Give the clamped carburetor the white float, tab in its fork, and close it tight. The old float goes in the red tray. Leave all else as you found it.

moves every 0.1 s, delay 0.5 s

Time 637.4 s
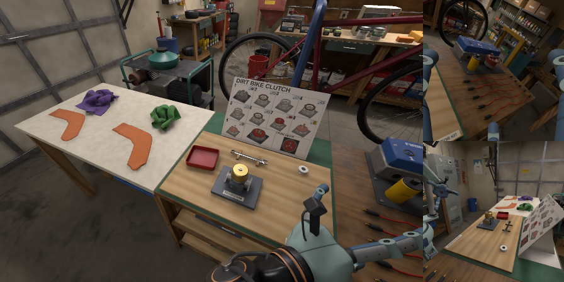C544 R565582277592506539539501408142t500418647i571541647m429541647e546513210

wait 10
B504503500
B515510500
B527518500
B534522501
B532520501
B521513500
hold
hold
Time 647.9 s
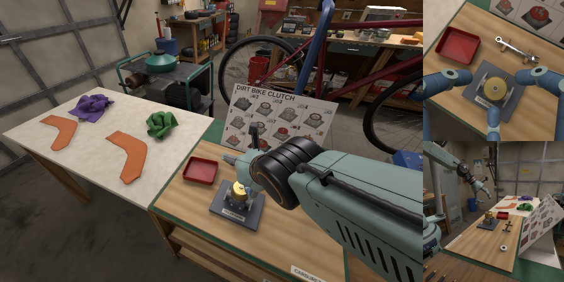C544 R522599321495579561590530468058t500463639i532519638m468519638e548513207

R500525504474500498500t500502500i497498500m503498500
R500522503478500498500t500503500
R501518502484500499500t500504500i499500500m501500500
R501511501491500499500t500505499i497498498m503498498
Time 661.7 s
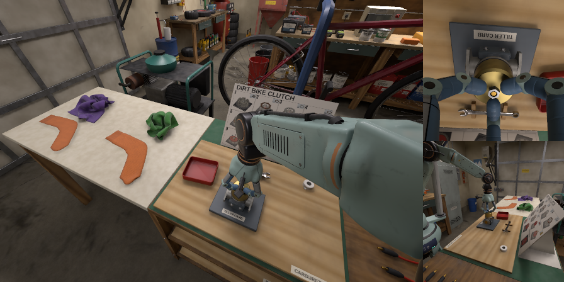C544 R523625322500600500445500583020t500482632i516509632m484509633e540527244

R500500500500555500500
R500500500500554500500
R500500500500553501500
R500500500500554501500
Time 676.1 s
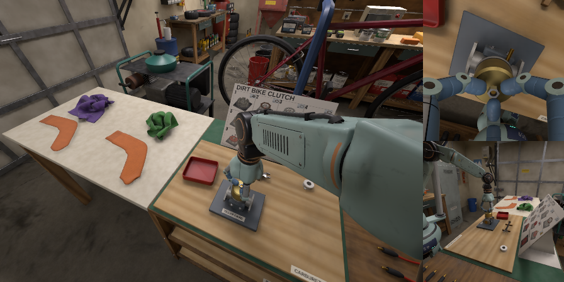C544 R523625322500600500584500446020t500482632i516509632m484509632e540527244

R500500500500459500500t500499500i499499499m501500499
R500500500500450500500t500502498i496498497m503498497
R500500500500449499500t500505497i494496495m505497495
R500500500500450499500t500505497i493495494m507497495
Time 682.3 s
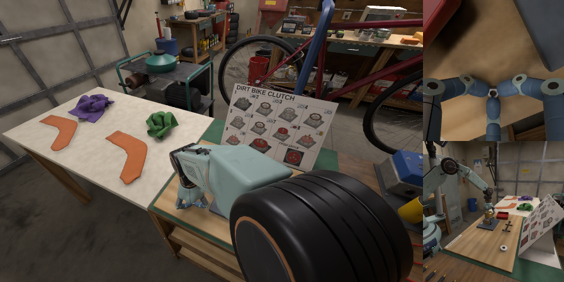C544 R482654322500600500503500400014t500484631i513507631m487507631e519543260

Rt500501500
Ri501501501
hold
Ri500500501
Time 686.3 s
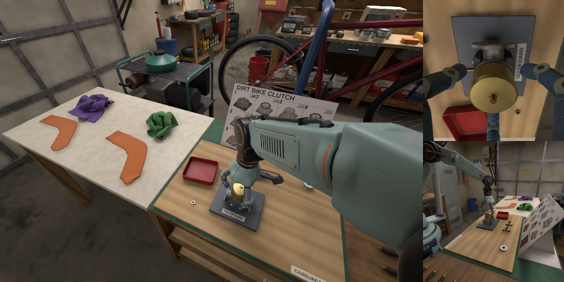C544 R523629322500600500418500443077t500454647i540523647m460523647e540528246

Rt500504494i496498494m503498494
Rt500504495i496498494m504498494
Ri496498494m504498494
Rt500502500i499500500m501500500
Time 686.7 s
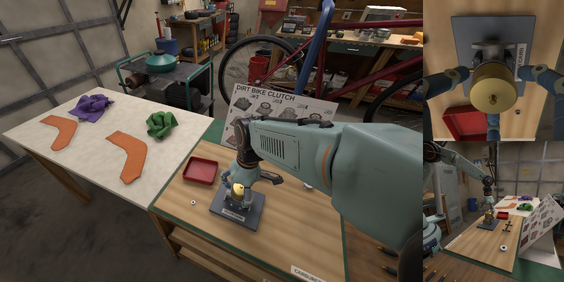C544 R523629322500600500418500443067t500459644i536521644m464521644e540528246

Rt500500504i497498501m503498501
Rt500503503i493496500m507496500
Rt500506501i491494498m509494498
Ri492496497m508496497
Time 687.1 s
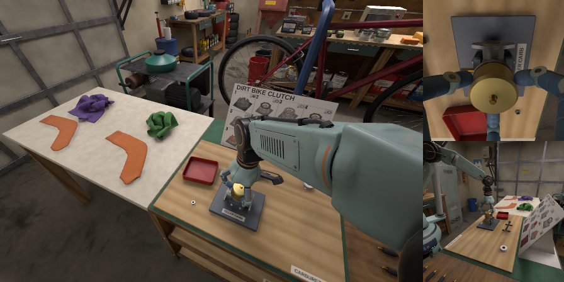C544 R523629322500600500418500443056t500464637i531518637m469518637e540528246

Rt500506498
hold
Rt500506498i492496498
R500499500m508496498
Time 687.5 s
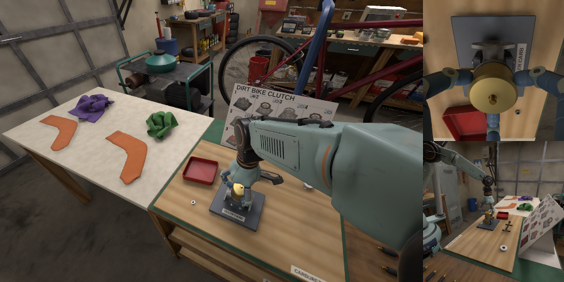C544 R523629322500600500418500443054t500464640i530517637m470517637e540528246

R500491500
R500483500
R500476500
R501473499
R509474496
R519478491
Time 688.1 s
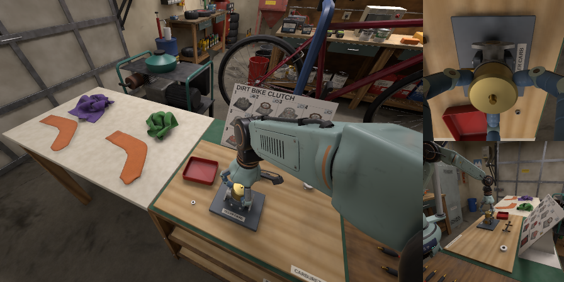C544 R523629322500600500418500443054t500465640i530517637m470517637e540528246

R532491485
R542506481
R545519480
R542527481
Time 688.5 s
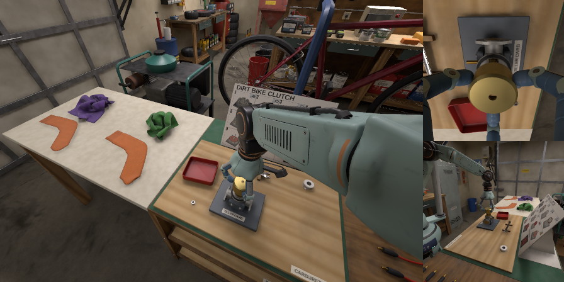C544 R523620322500600500418500443054t500464640i530517638m470517638e541525242

R537534483
R533540484
R525544488t500507497i493496498m507496498
R517544492
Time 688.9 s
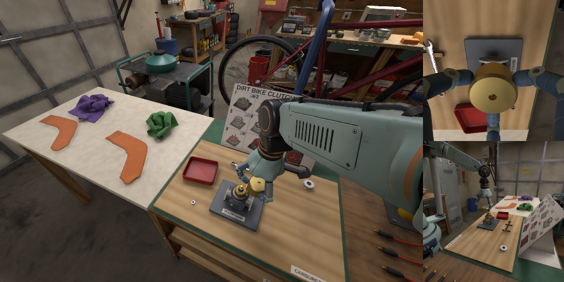C544 R536616316500600500418500443054t500464640i530517638m470517638e545522235

R509536496
R504525498
R501517499
R500513500t500505498i495497499m505496499
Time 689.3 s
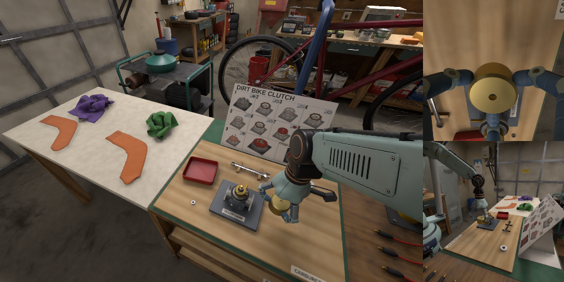C544 R552630308499600500418499443054t500464640i530517638m470517638e550522234

R499507500t500502500i498499500m502499500
Rt500499501i501500501m499500501
R500501500t500496504i503501504m497502504
Rt500495506i504502507m496502507
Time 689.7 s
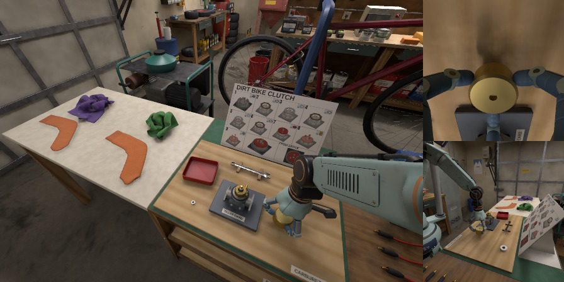C544 R557644306499600500418499443054t500465640i530517638m470517638e553526240

Rt500493506i507504507m494504507
Rt500495503
Rt500497501m497502502
hold
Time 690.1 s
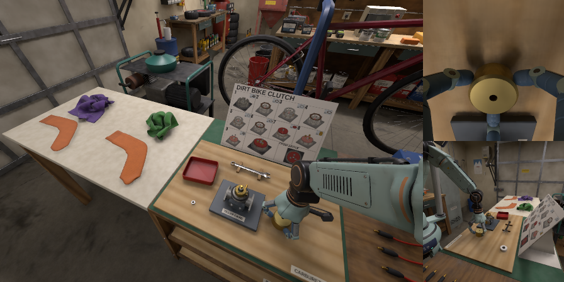C544 R557649306500600500418500443055t500464640i531518638m469518638e553527242

hold
hold
hold
R500490500
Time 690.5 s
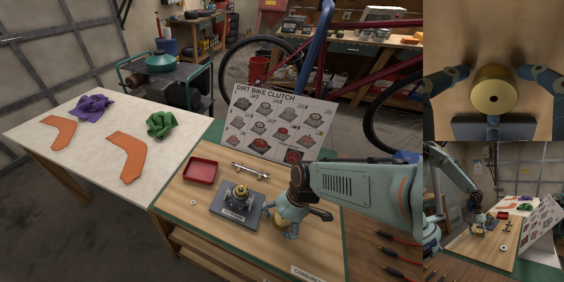C544 R557649306500600500418500443071t500457647i538521646m462522646e553527243

R500480500t500505495i495497494m505497494
R499472500t500509491i490495488m510494488
R497466501t500509491i494497495m506497495
R491460504t500505498i496498499m504498499
R484457508t500499500i498499496m501499496
R474462512t500500497i498499495
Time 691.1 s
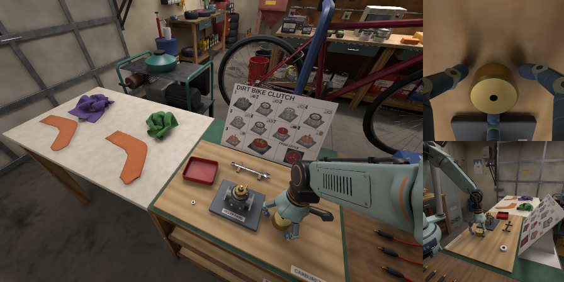C544 R557647306500600500418500443073t500456647i539522647m461522647e553526242

R465469516
R459480520t500501499i499500500m501500500
R455488521t500503500i495497498m505497498
R455495521t500501499i501500500m500500499
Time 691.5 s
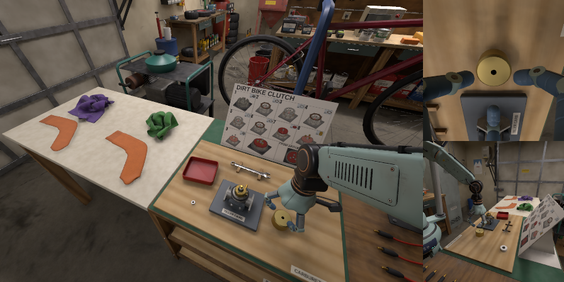C544 R555633307500600500418500443054t500466638i531518639m469518639e551522234

R460501519t500501499i498499499m502499499
R471506514t500499499i503502501m497502501
R483507508t500499499m498501501
R493504503i502501500
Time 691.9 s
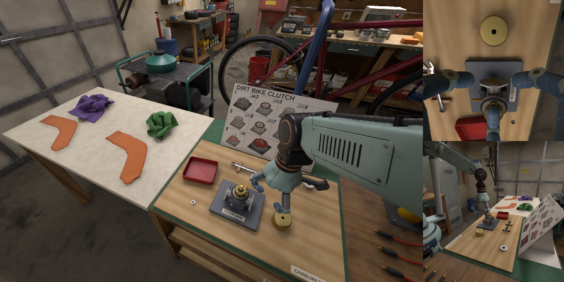C544 R541619313500600500418500443051t500466636i529516635m471517635e547521234

hold
hold
hold
R500509500500499501500
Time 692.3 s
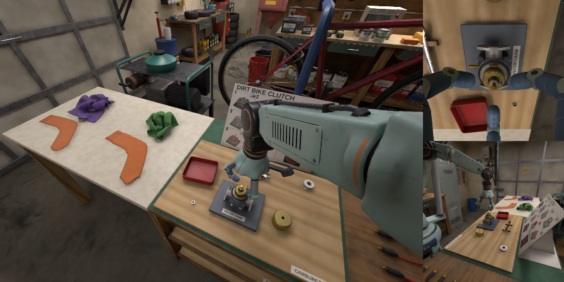C544 R525619321501600500418500443048t500467635i527516634m473516634e541525242

R501518500
R501521500
R500518500
R500516500
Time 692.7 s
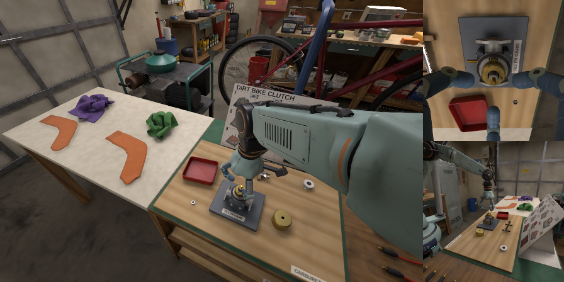C544 R523620322500600500418500443051t500466634i529517634m471516634e540526243

R500514500
R500508500
hold
hold
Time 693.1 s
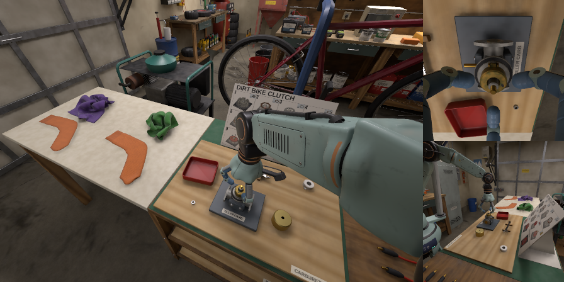C544 R523626322499600500418499442051t500466634i529517634m471516634e540527245

Rt500506498i496498498m504498498
hold
Ri496498499
Rt500501500i495497500m505497500
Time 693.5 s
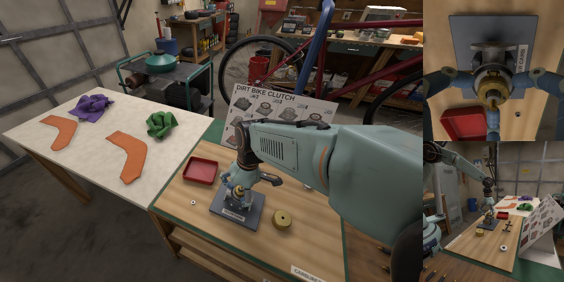C544 R523631322499600500418499442051t500466634i529517634m471516634e540528247

hold
Rt500504500i496497500m504497500
Rt500506500i498499500m502499500
Rt500501499i498499499m502499499
Rt500502498i495497497m505497497
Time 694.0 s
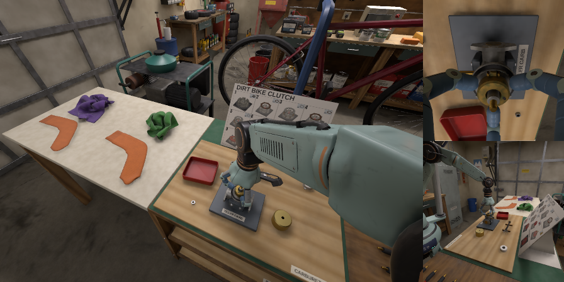C544 R523631322499600500418499442042t500472633i525515633m475515633e540528247

Ri494496496m506496496
Rt500503498i495497497
Rm505497498
Ri496498498m505498498
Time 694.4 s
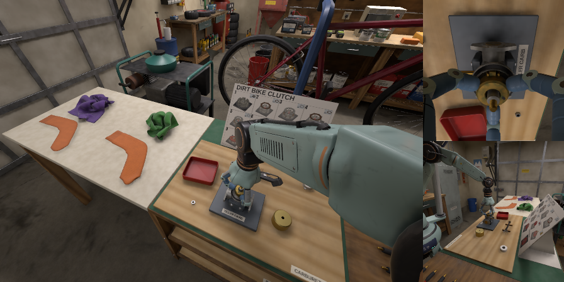C544 R523631322499600500418499442036t500474633i522513633m478513633e540528247

hold
hold
R500491500
R500481500
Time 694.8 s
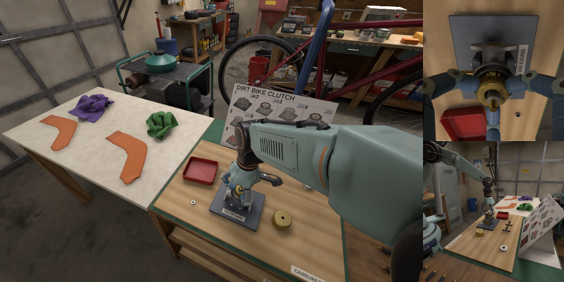C544 R523631322499600500418499442035t500473633i521512632m479512632e540528247

R500475500
R499475501
R492480509500502500500
R483487519500504500500
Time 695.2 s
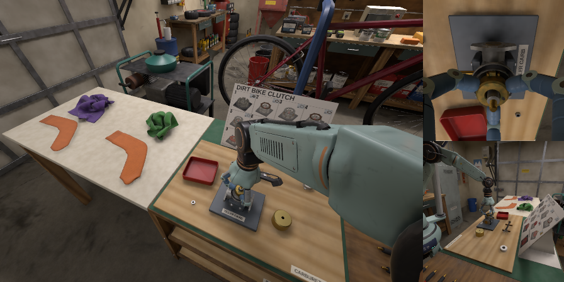C544 R523631322499600500418499442035t500473632i521512632m479513632e540528247

R473497530500507500500
R466506538500509500500
R464513541500510500500
R465517540501510500500
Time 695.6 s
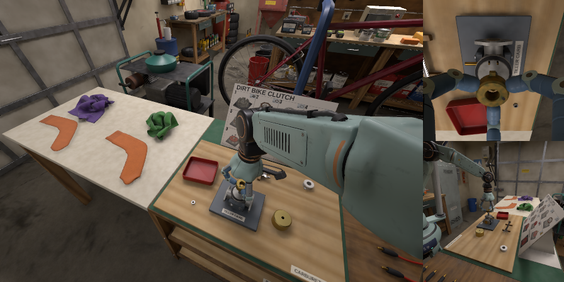C544 R522622322499600500418499443035t500473632i521512632m479513632e540526244

R466519538501510500500
R466522538501511500500
R469526535501510501500
R474527530501509501500
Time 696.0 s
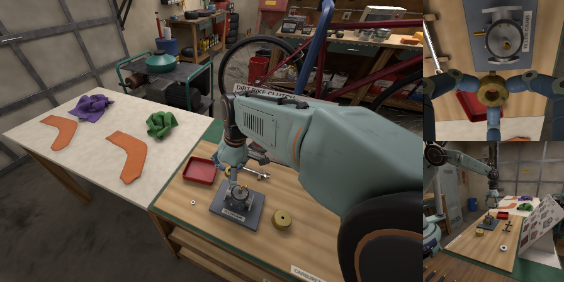C544 R512620334500600500413500451035t500473632i521512632m479513632e534534253

R482523521501506500500
R491517511501503500500
R497509504
hold
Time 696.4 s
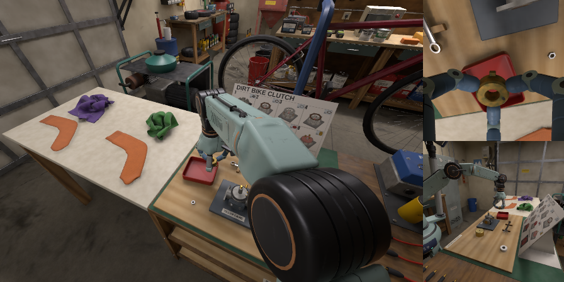C544 R497628351501600500406500465035t500473632i521512632m479513632e523553269

hold
hold
R500508500
R500516500
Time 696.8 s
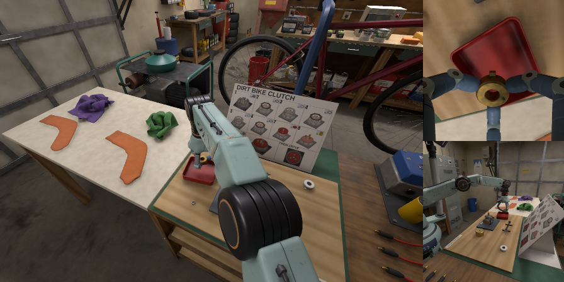C544 R489638360500600500403500474035t500473632i521512632m479513632e516571277

R500518500
R500515501
R500514500
R499513500
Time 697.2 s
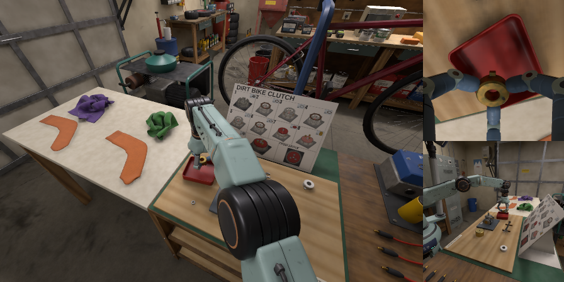C544 R489639360500600501403500474035t500473632i521512632m479513632e516572277

R499512500
R500510500m504496498
R500506500
hold
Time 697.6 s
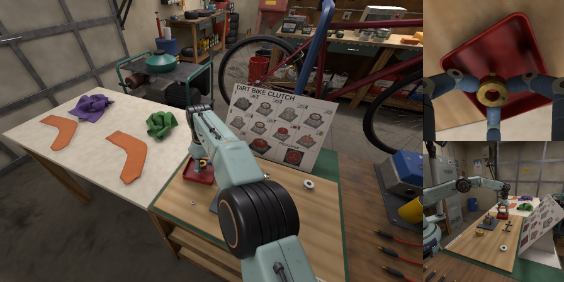C544 R489645360500600501403500474035t500473632i521512632m479513632e516573278

R500500500
hold
Rt500502499m504498498
Rt500501500i499499500m501499500
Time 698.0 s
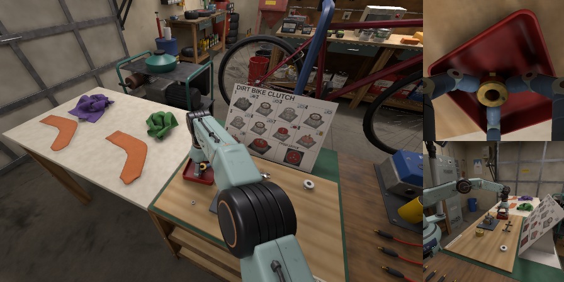C544 R489651360500600501403500474035t500473632i521512632m479512632e516575278

Rt500499500i501501500m499501500
Rt500497500i503502500m497502500
Rt500495500i504502500m496502500
hold
Rt500499500i503501500m497502500
Rm499501500
R500498500i501501500
R500489500
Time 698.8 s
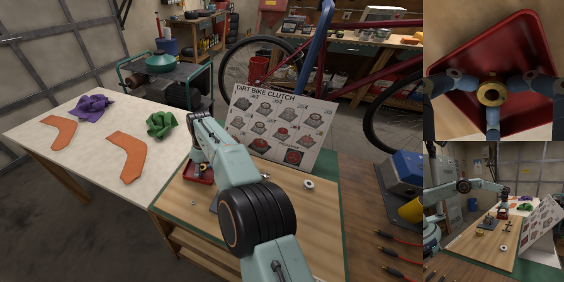C544 R489651360500600501403500474038t500471633i523513632m477513633e516575278

R501479500t500498502i502502502m498502502
R504472499501502500500
R509469498503504500500
R522472496508509501500
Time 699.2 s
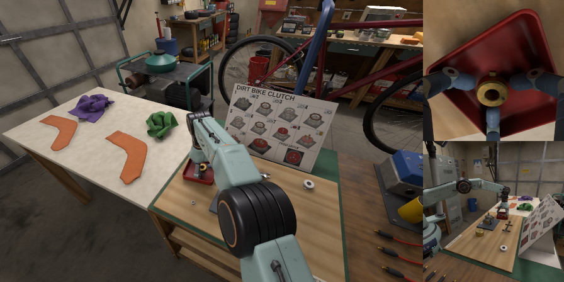C544 R489651360500600501403500474046t500468632i526515632m473515633e516575278

R534478493513515501500i501500500
R540484490515517501500
R540489490516517502500
R539494491517517504500
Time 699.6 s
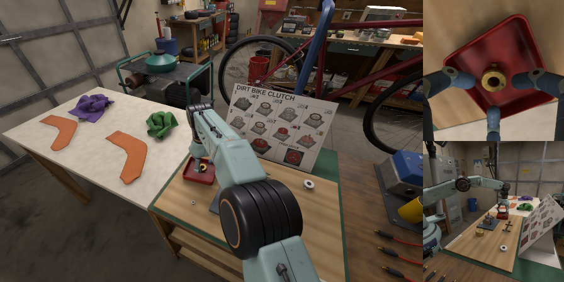C544 R490642360500600502403501476049t500467634i528517634m472516635e517571277

R540495491517517505500
R542496490517517506500
R543497490515517507500
R546498490513518509500
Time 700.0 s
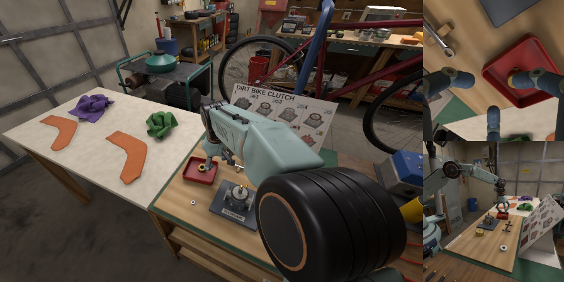C544 R504633358501598521400501497050t500467634i529517634m471517635e527549267

R550499490510519511500
R552500491505519511500
R554501491500520512500
R554501492494520512500
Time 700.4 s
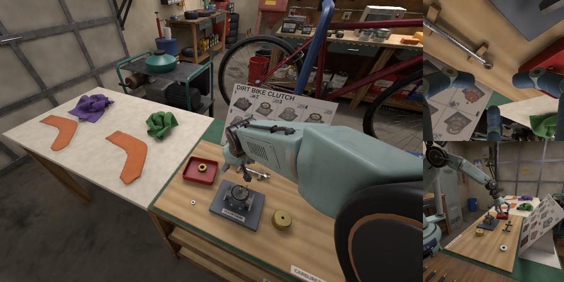C544 R522631354502589545403491522051t500467634i529517634m471517635e537534254

R552502492490519511500
R547503494487518510500
R543504495485517508500
R541504495483517507500
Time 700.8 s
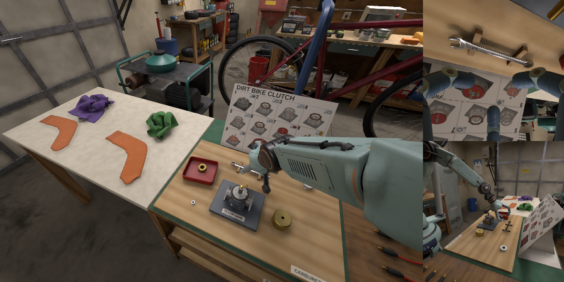C544 R543630351502583555416472546051t500467634i529517634m471517635e546528246

R540505495483517506500
R540507495483517505500
R540510495483517504500
R539513495485515502500
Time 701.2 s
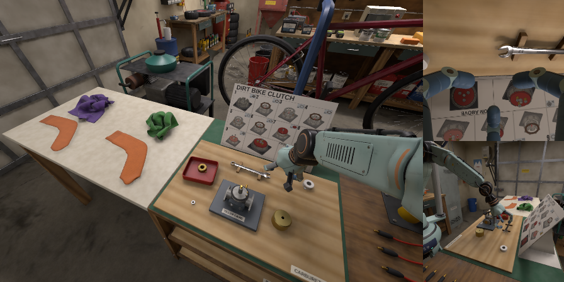C544 R565631347501591541438469572051t500467634i529517634m471517635e554530246

R535515495488512501500
R523514496492508501500
R511511498
R503506499499501499500
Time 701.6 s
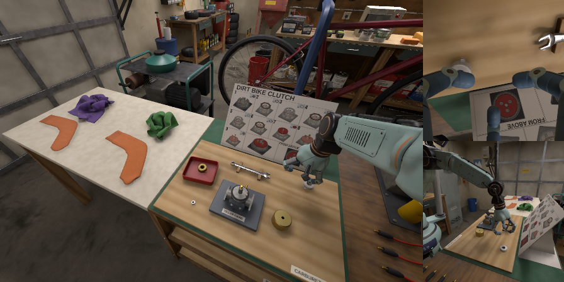C544 R582634344500599516461485591051t500467634i529517634m471517635e561538254

R500502500
hold
hold
R498509499500504500500
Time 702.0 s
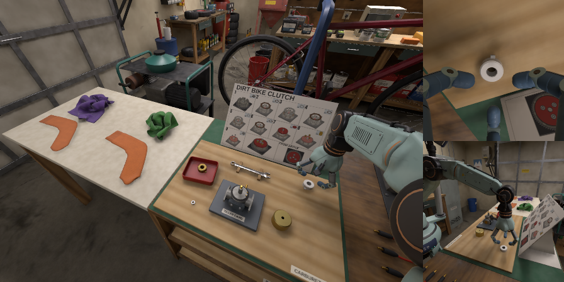C544 R595640342499600500476499597051t500467634i529517634m471517635e567550263

R497518498500508500500
R497521498500506500500
R499519499500504500500
R500517499
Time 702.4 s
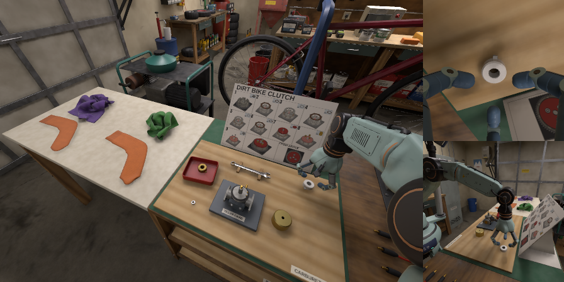C544 R595641342500600500476500597051t500467634i529517634m471517635e568552263

R500514500
R500508500
hold
hold
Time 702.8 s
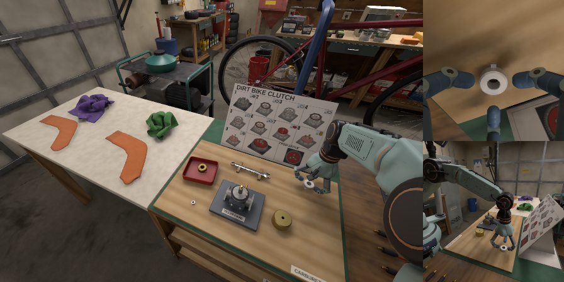C544 R594648341500600500484500599051t500467634i529517634m471517635e568553264

Rt500505498i496498498m503498498
hold
Ri496498499m503498498
Ri495497500m504497499
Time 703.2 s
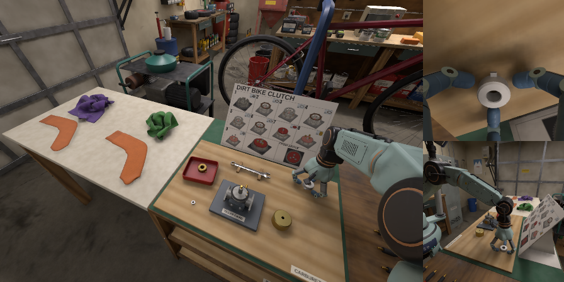C544 R594653341500600500485500599051t500467634i529517634m471517635e569555266

Rm505497500
Ri495497500
Rt500506500i495497500m505498500
Rt500503500i500500499m500500499
Rt500502499i497498498m503498498
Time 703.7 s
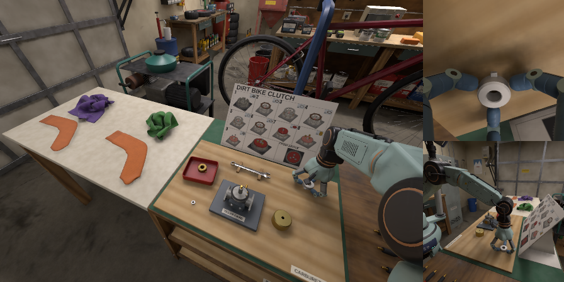C544 R594653341500600500485500599042t500471633i525515633m474515633e569555266

Rt500502498i494497496m506496496
hold
Ri495497498m505497498
hold
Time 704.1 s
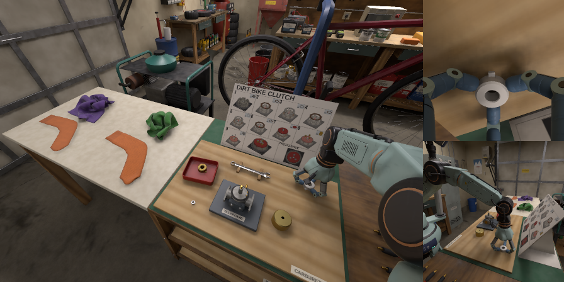C544 R594652341500600500485500599035t500473633i521512634m478513633e569555266

Rt500503498
Ri496498498
R500499500
R499492500
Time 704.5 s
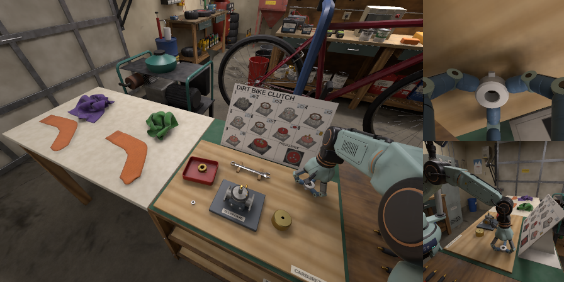C544 R594653341500600500485500599035t500472632i521512632m479512632e569555266

R497484499500498500500
R489477497500490500500
R480473495500481500500
R473474492500475500500
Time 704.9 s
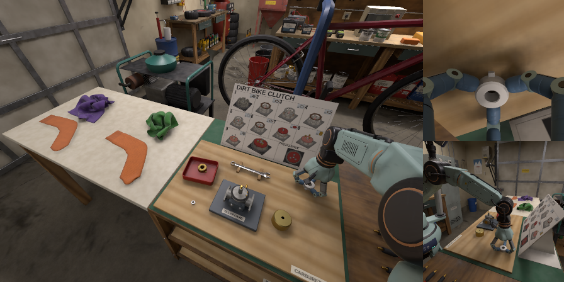C544 R594653341500600500485500599035t500472632i521512633m479512632e569555266

R468475491500470500500
R465477491500469500500
R464479491500469500500
R463481490499468500500
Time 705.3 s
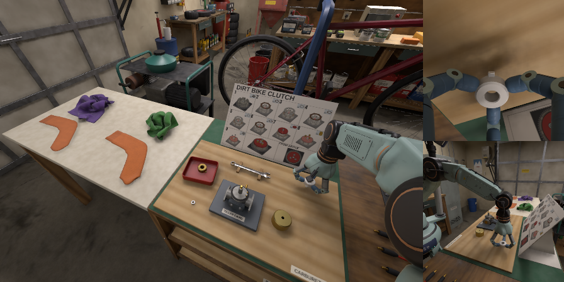C544 R591645340500600500475500597035t500472632i521512633m479512632e567551264

R463482489499468500500
R462483490500469500500
R462483490500469500500
R462484490500469500500
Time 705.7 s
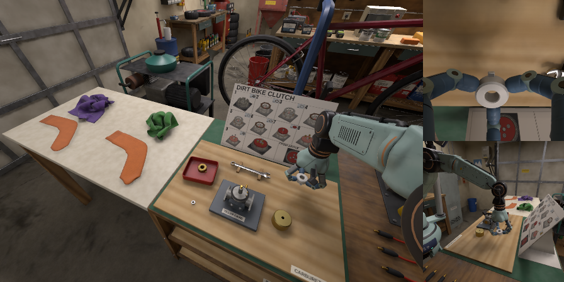C544 R577635336500600501437499577035t500472632i521512633m479512632e561541258

R462485490500469500500
R462486490499469500500
R461487489499469500500
R460489489500469500500
